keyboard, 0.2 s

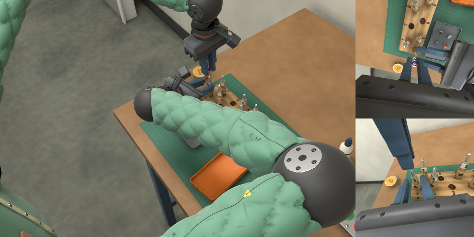R -8 781 749, 65 42 63, 70 0 -72, 26. L 3 725 760, 0 100 0, -80 0 -60, 15. Camera 869, -9 77 63, 99 11 0

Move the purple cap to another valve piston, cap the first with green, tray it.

R> d7 f5 w7 L> x15
